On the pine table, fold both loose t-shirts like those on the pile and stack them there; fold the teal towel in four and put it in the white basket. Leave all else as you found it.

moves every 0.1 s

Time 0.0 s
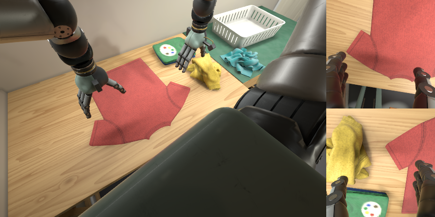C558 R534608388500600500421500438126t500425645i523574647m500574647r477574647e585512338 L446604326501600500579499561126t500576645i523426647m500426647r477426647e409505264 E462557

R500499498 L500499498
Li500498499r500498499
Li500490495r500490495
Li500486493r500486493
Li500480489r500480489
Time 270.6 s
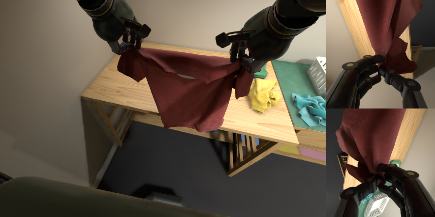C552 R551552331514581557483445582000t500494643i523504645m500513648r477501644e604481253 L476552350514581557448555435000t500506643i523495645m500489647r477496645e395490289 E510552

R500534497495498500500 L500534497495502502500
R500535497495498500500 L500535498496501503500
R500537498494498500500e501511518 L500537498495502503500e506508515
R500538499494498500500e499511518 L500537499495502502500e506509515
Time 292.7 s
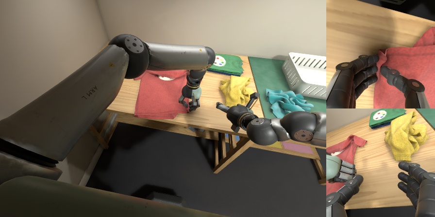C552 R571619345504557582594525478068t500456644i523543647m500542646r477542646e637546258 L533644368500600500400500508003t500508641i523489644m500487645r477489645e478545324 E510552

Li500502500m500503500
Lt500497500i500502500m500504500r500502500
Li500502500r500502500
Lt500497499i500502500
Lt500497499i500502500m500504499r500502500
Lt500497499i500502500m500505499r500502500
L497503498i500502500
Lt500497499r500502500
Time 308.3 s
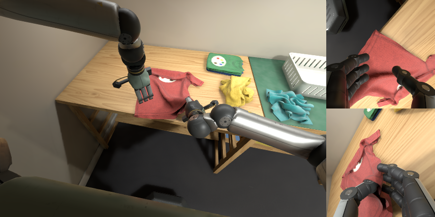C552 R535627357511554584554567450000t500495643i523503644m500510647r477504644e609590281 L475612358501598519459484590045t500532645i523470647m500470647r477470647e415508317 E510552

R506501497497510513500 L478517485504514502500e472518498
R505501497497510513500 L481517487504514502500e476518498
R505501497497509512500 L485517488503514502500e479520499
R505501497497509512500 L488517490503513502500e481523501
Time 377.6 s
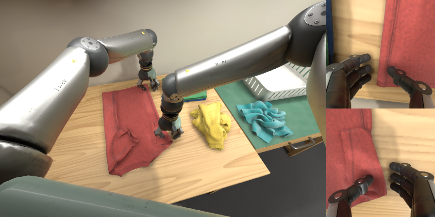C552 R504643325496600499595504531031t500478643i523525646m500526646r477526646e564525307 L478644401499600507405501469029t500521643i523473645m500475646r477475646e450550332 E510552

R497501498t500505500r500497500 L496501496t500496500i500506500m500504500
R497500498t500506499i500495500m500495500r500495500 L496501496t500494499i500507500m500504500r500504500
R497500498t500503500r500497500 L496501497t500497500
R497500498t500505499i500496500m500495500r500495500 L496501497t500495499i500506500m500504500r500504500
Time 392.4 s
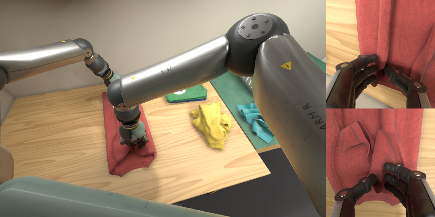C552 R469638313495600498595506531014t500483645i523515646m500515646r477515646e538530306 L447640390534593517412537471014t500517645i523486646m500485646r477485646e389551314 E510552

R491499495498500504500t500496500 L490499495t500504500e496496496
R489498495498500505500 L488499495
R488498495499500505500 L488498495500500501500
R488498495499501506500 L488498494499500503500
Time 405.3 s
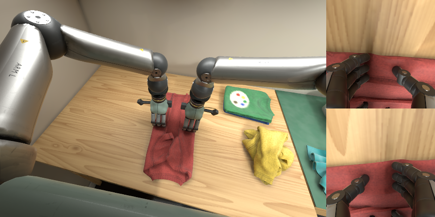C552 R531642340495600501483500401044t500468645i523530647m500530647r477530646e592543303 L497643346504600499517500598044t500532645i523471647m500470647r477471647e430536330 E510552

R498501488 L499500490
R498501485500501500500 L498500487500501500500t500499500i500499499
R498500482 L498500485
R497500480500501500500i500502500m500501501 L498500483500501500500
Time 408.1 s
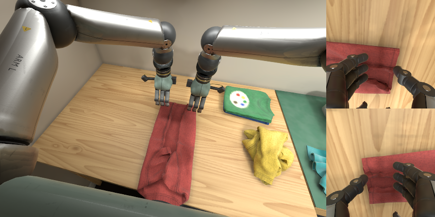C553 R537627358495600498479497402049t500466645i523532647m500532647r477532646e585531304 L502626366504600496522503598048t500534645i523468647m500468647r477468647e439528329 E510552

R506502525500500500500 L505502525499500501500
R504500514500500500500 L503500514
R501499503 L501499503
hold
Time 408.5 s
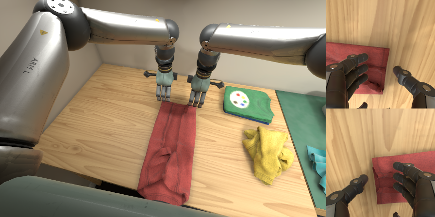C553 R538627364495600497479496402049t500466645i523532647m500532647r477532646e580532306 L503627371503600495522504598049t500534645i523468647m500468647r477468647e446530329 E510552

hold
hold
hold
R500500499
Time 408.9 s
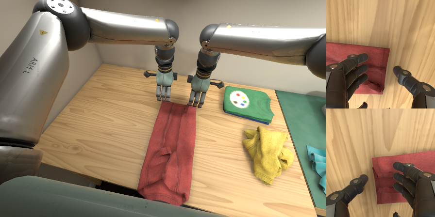C553 R538627364495600498478497402049t500466645i523532647m500532647r477532646e580532306 L503627372503600496522504598049t500534645i523468647m500468647r477468647e446530329 E510552

R500500499
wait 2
R501508503498500500500 L500509504499499501500
R501518508497500500500 L501519508497499501500
R501522509496500500500 L502523508497500501500
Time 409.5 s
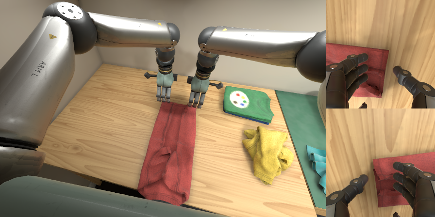C552 R539631366495600495479494403049t500466645i523532647m500532647r477532646e577535308 L503631374502600493521506598049t500534645i523468647m500468647r477468647e450533330 E510552

R501521506497500500500 L501522506498500501500
R500521501 L500521502
R500521498 L499520499500500500500
R500512498 L499512498
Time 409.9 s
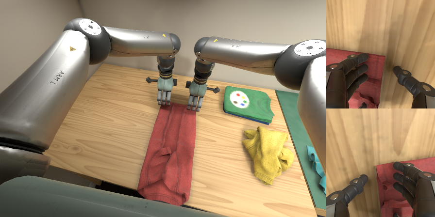C553 R539641367495600492479491403049t500466645i523532647m500532647r477532646e572542309 L504641375501600491521508597049t500534645i523468647m500468647r477468647e455540330 E510552

R500504499 L500504498
hold
L500499499
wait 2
R500498498
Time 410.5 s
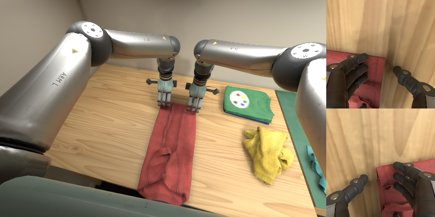C553 R539642367495600492479491403049t500466645i523532647m500532647r477532646e572543309 L504642375502600491521508597049t500534645i523468647m500468647r477468647e455541330 E510552

hold
hold
hold
R499501499499500500500 L500501498499500501500
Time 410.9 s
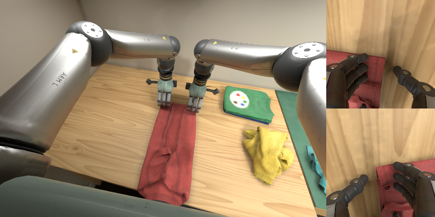C553 R539642367495600492479491403049t500466645i523532647m500532647r477532646e572543309 L504642375501600491521508597049t500534645i523468647m500468647r477468647e455541330 E510552

R498504501498499500500 L502503498498500502500
R498505501498499499500 L502504498
R499504499 L501504498
Rt500498501 L500504498t500501500
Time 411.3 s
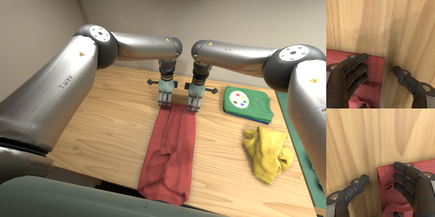C552 R539643369496599491479490403047t500468644i523532647m500533647r477533646e568544310 L504643376500600490521510597048t500533645i523468647m500468647r477468647e458543330 E510552

Rt500497501
R499504497t500499501 L500504497498501501500t500499500i500501500m500501500r500501500
R499504496498500501500t500503500i500498500m500498500r500498500 L499504496t500495500i500503500m500503500r500503500
R499503495497500501500t500506499i500496499m500496499r500496500 L499504494497500501500t500492499i500505499m500505499r500505499
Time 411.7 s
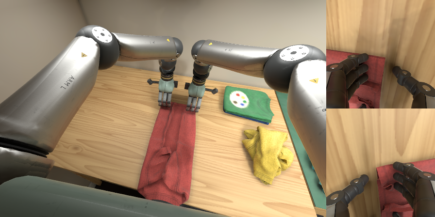C552 R538643369496599491479490403047t500467644i523532647m500532647r477533646e568544310 L504643376500599490521510597046t500532644i523468647m500468647r477468647e459543330 E510552

R498503494497500501500t500511498i500494499m500494499r500494499 L499504492496500501500t500489498i500507499m500507499r500506499
R498503493496500501500t500510498r500496499 L499504492
R497502493t500510498i500495499m500495499r500495499 L500504492497500501500t500490498i500506499m500505499r500505499
R499501494497500500500t500506500i500496500m500496500r500496500 L502502491497501500500t500495500m500504500r500504500
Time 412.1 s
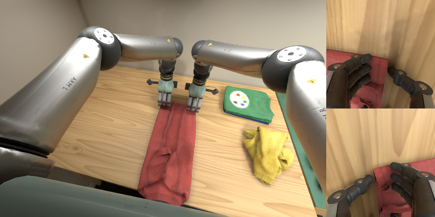C552 R539643367495599487479486403033t500477642i523527646m500527646r477528645e567545310 L504644375499599487520513597030t500522642i523475646m500475646r477474646e460543330 E510552

R497501494497499500500t500506500i500495500m500495500r500495500 L502502492497501501500t500494499i500505499m500505499r500505499
R497501495t500503500 L502502491497501501500t500495500i500505500m500505500r500505500
R496501494498499501500t500506499i500495499m500495499r500495500 L505502490t500495500m500505500r500505500
R494501493498499501500t500505499i500495499m500495499r500495500 L504502490498502500500t500495500i500504500m500504500r500505500
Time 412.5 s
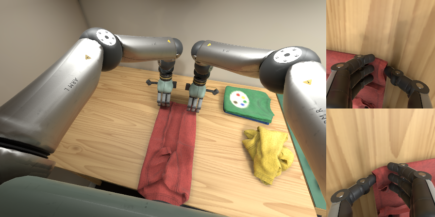C552 R539644366494599484479483404022t500482642i523522646m500522646r477523645e566545310 L502644374498599484519516597019t500516642i523480645m500480645r477479645e461544329 E510552

R495501494t500505499i500495499m500495499r500496500 L505503490498502500500t500496500i500504500m500504500r500505500
R495501494499500500500t500504500i500496500m500496500r500497500 L505503490498502500500t500496499i500504499m500504499
R495501494498499500500t500504500i500497500m500496500r500497500 L505502490t500496500i500504500m500504500r500504500
R494501495i500497500r500497500 L504503490498501501500i500504500m500504500r500504500
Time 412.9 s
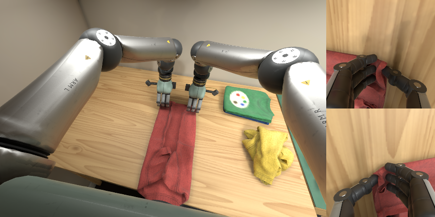C552 R538644364494598482479481404011t500487641i523516645m500516645r477517644e565546310 L501644373498598482519518596009t500511641i523485645m500485645r477485645e461544330 E510552

R495502495t500504500i500497500m500497500r500497501 L506502490t500497500i500503500
R495502493i500497500m500497500 L507503489t500497500i500504500m500504500r500503500
R494501493t500504500i500497500m500497500r500497501 L507503489t500496499i500503499
R494502494t500504499i500497500m500497500r500498500 L506503490i500503499m500503500r500503500
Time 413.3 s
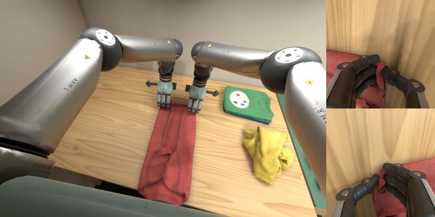C552 R539644363494598481478481404006t500490642i523513645m500513645r477512644e567546310 L502644372498598481519519596004t500509642i523489645m500488645r477488645e461544330 E510552

Rt500504499i500497500m500497500r500499501 Lt500496499i500503500m500503500
R495501497t500504499i500497500m500497500r500499501 L505504492i500502500
R495501497500499500500m500497500r500499501 Lt500496499m500504500r500502500
Rt500505499i500498500m500497500r500499501 Lt500495499i500501500
Ri500498500m500496500r500499501 Li500502500
R496502498t500505498m500496499 Lm500504499r500502500
Rt500506498i500498500r500498501 L504505493t500494498m500505499
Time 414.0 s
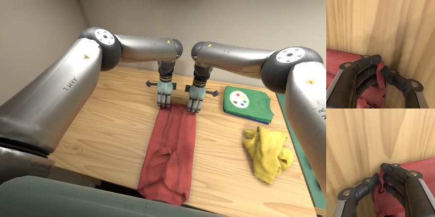C552 R538644363494598481479480404003t500491642i523509645m500512646r477510644e567546310 L502644371498598481519519596003t500509642i523492645m500488646r477490645e460544330 E510552

Rm500495499 Li500502500r500503500
R496502498r500498500
Ri500498500r500498500 Lm500506499
Rt500506497 Lt500494497i500502499
Ri500499499r500498500 Lr500503499
R496502498i500499499 Lt500493497
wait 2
R495497498503500504500 L505499492500501495500
R494491497506500507500 L506493491501501490500
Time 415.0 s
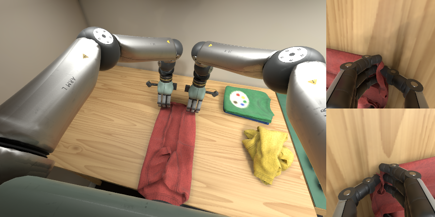C552 R537643363491598483480481404001t500492642i523506644m500511646r477509644e570545310 L503644369500598481521519596003t500508643i523493645m500488646r477492645e458543330 E510552

R499485496507501507500m500495498r500498500 L501485495503500490500
R498479495507501507500t500505498 L500479493503500491500m500507498
R499474493506501506500m500494498 L498474491502499492500
R499470490504501505500 L497470490502499494500i500501500
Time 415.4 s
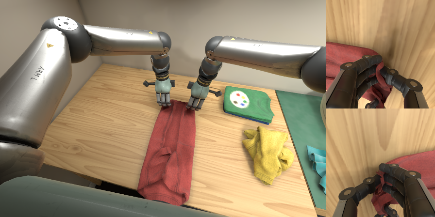C553 R536635361482598493480489403000t500494642i523506644m500512646r477507644e586540305 L504636367514598485522512597002t500507642i523494645m500488647r477493645e440538331 E510552

R498470487504501503500 L496470488503500495500
R497470484505500502500t500505498 L496470486503500496500
R496470480505500501500 L495470481504500497500
R496471476504500500500r500499500 L495471477504500498500
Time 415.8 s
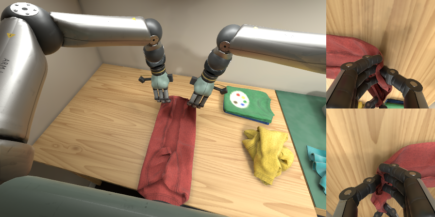C553 R535622355478598500479496402000t500494642i523506644m500512646r477507644e597534299 L502622361520598490523505597002t500507642i523494645m500488647r477493645e427532329 E510552

R495474473504500500500i500499500 L494474474504500498500
R494477472504500500500 L494477473504500498500
R494480470504500500500m500493498 L493479470503500499500
R494483468503500500500t500505498e512490489 L493482468503500499500e482490491
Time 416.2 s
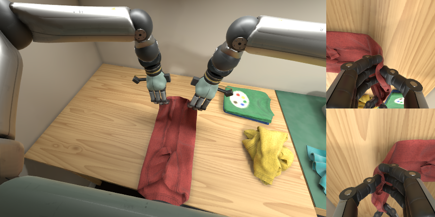C552 R533612345479598506479502402000t500494642i523505644m500512646r477507644e605529294 L500613351522597496523499597002t500507642i523494645m500488647r477493645e416527325 E510552

R494486467502500500500 L493485468
R494489467502500499500 L493489468502500500500
R493493469502500499500i500499500r500499500 L493493469502500500500
R494496471502499500500 L494496471502500499500
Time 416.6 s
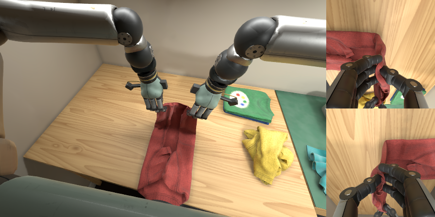C552 R529607330480597511479507402000t500494642i523505644m500512647r477506644e609526290 L496607336523597500522495597002t500507642i523494645m500488647r477493645e408524322 E510552

R495497472502499500500 L494497473502500499500
R495498473502500500500t500506498m500492498 L494497473502500500500
R495498473 L495497474502500500500e494497496
R496498476501500499500 L495498476502501500500e495496496
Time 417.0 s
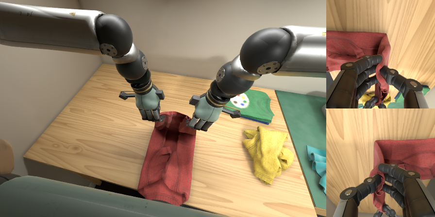C552 R527606319480597514479509403000t500494642i523505644m500512647r477506644e611525288 L494606326524597503522491597002t500507642i523494645m500488647r477493645e404523319 E510552

R497499486i500499500r500499500 L497499486e497498498
Rt500506497m500491497 Le499500500
Rr500498500
Ri500499500
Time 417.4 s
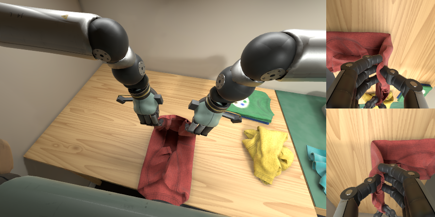C552 R526606315481597514479510403000t500495643i523504644m500512647r477505645e610524288 L493606322524597504523490597002t500507642i523494645m500488647r477493645e404522319 E510552

hold
R500499498t500507497i500499500 L500499498
hold
R500499499501500500500i500499500
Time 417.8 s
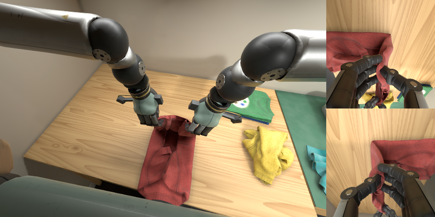C552 R526606314481597514480510403000t500495643i523504645m500512648r477504645e610524288 L493606321524597504523490597002t500507642i523494645m500488647r477493645e404522319 E510552

hold
Rm500490496
R500499500 L500499500 B499500500
R501499501 L500499501 B498500500
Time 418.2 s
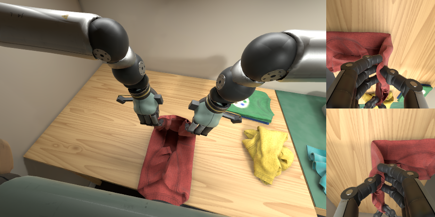C552 R526606315481597515480511403000t500495643i523503645m500512648r477504645e610524288 L493606322524597504523490597002t500507642i523494645m500488647r477493645e403522319 E510552

R501500501 L501500501 B497500500
R501500502 L501500502 B497500500
R501499503 L501499503 B496500500
R501499504 L501499503 B495501500
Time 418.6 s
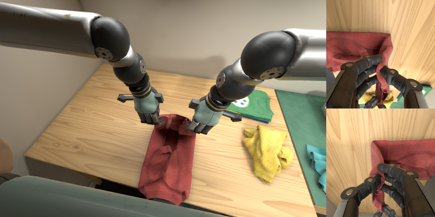C552 R527606316481597515480511403000t500495643i523503645m500512648r477504645e611525288 L493606323524597504523490597002t500507642i523494645m500488647r477493645e404523319 E510552

R501499504e500497499 L501499504 B494501499
R500499505 L501499505 B494501499
R501499506 L501499505 B493500500
R502500507 L502500506500499500500 B492500500
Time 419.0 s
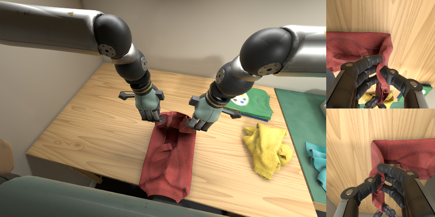C552 R527605319481597515480511403000t500495643i523503645m500512648r477504645e610524288 L494606326524597504523490597002t500507642i523494645m500488647r477493645e404523319 E510552

R502500507 L502500507 B492501499
R502499507 L502499508 B491501499
R502499509 L501499509 B490501500
R502499509 L502499508 B489501500
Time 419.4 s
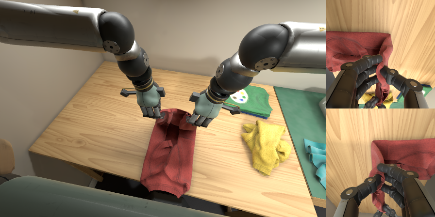C552 R528605322481597515480511403000t500495643i523503645m500512648r477504645e610524288 L495606329524597504522490597002t500507642i523494645m500488647r477493645e405523319 E510552

R502499509 L502499509 B489501499
R503499510 L502499510 B488501499
R503500511 L503499511 B488501499
R502500512500499500500 L503499512 B487501499
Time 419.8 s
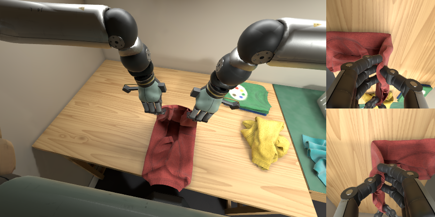C552 R529606328481597515480511403000t500495643i523503645m500512648r477504645e610525289 L496606334524597504522490597002t500507642i523494645m500488647r477493645e407524321 E510552

R502499512 L503499511 B486501499
R503499512 L503500511e505498502 B486501499
R503499512 L502499512 B486501499
R503499513 L503499514 B485501500
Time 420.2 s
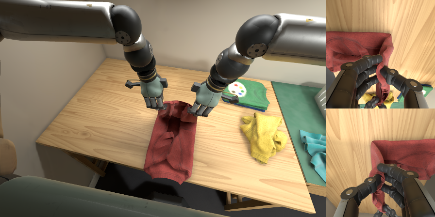C552 R530606333480597514481511402000t500495643i523503645m500512648r477504645e609525289 L497606339524597504522490597002t500507642i523494645m500488647r477493645e409523321 E510552

R503499514 L503500514 B485501500
R503499514 L503499513 B485502499
R503499515 L503498514 B484502499
R503500515 L503499515500499500500 B483501499
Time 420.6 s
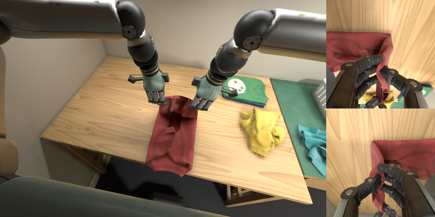C553 R532606340480597514480511402000t500495643i523503645m500512648r477504645e607526291 L498606347524597504522490597002t500507642i523494645m500488647r477493645e411523322 E510552

R503499514 L503499514 B484501499
R504499515 L504499514 B484502499
R503499516 L503499515 B483502499
R503499516 L502500515 B483501499
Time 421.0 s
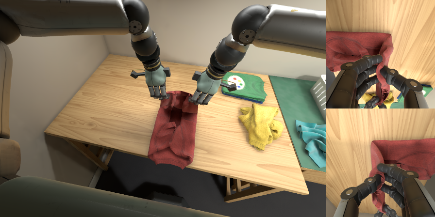C552 R533606347480597514481510402000t500495643i523503645m500512648r477504645e605526292 L500606353524597504521491597002t500507642i523494645m500488647r477493645e414524323 E510552

R503499515501499500500 L503499514 B483501499
R504499515e493498504 L504499515 B483501499
R504499515 L504499516501499500500 B482502499
R503499516 L503499516 B482502499
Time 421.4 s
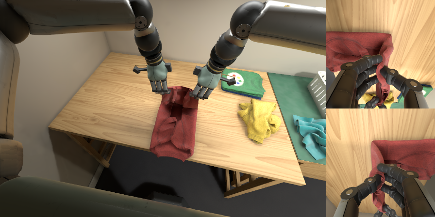C553 R535606355480597515481511402000t500495643i523503645m500512648r477504645e603525294 L501606361524597505521490597002t500507642i523494645m500488647r477493645e418524325 E510552

R502499515 L502499515 B483501498
R503499515 L503499515 B483501499
R504500516 L504500515 B483502499
R503499515 L503499514 B483502499
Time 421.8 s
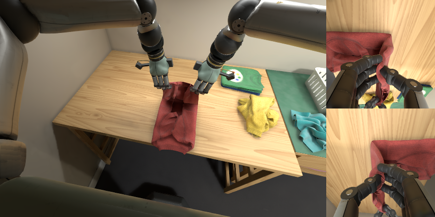C552 R536606362480597514481511402000t500495643i523503645m500512648r477504645e599526296 L503606368524597505521490597002t500507642i523494645m500488647r477493645e423524326 E510552

R502498515 L503498515 B483501499
R503499515 L503499515e514498502 B483501499
R504499515 L503499514 B484501499
R504499515 L503499514500499500500 B484501499
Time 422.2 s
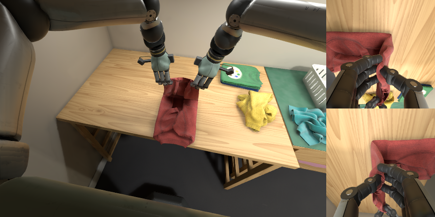C552 R538606369480597515481511402000t500495643i523503645m500512648r477504645e595526299 L504606375524597505521490597002t500507642i523494645m500488647r477493645e428524327 E510552

R502499514500499500500 L503499513 B485501499
R502499513 L502499513 B485502499
R502499513 L502499513 B485502499
R503499513 L502499512 B485501499
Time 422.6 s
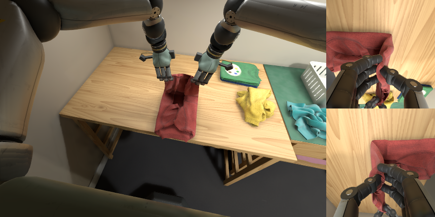C553 R539606376480597514482510402000t500495643i523503645m500512648r477504645e590526301 L506606382524597505520490598002t500507642i523494645m500488647r477493645e434524328 E510552

R503499512 L503499512 B486501499
R503499511 L503499512 B487501499
R502499512 L502499511 B487501499
R502500511 L501499511 B487501500
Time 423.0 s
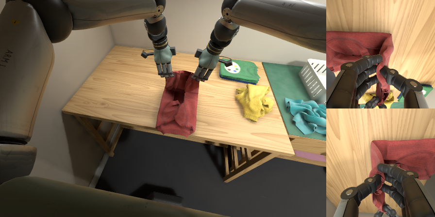C552 R540606381480597514482511402000t500495643i523503645m500512648r477504645e584527302 L507606387524597505520490597002t500507642i523494645m500488647r477493645e439525328 E510552

R502499510 L502499509 B488501500
R501499509 L502499509 B489501499
R502499509 L502499509500499500500 B489501499
R502500509 L502500509 B490501499
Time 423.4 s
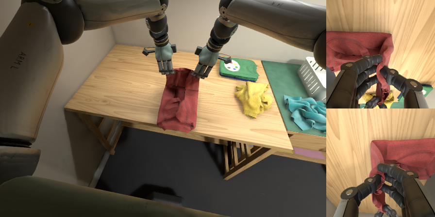C552 R541606386480597514482511402000t500495643i523503645m500512648r477504645e579528304 L508606392524597505520490598002t500507642i523494645m500488647r477493645e445526328 E510552

R502499507 L501499507 B491501499
R501499506 L501499506 B491501500
R502499506 L501499506 B492500500
R501498505501499500500 L501499505 B493500500
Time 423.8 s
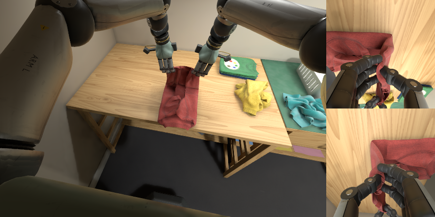C553 R542606390480597514482511402000t500495643i523503645m500512648r477504645e574529306 L508606396524597505519490598002t500507642i523494645m500488647r477493645e451527328 E510552

R502499505 L502499504 B493501499
R501500504500500500500 L501499504 B494501499
R500499503 L500499503 B495500500
R500499502 L500499502 B496500500
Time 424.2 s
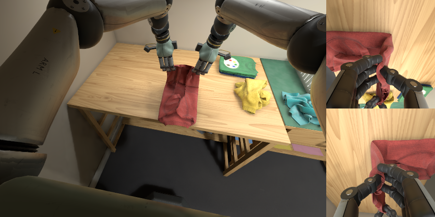C553 R543606393480597514483511402000t500495643i523503645m500512648r477504645e569530308 L509606399524597505519490598002t500507642i523494645m500488647r477493645e455528328 E510552

R501499501 L501500501 B496500500
R501499500
R500499499 L499499499 B498500500
hold
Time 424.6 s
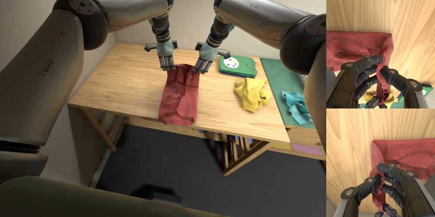C553 R543605394480597514483511402000t500495643i523503645m500512648r477504645e567530308 L509606400524597505519490598002t500507642i523494645m500488647r477493645e457529328 E510552

R500500498
L500499498
hold
hold
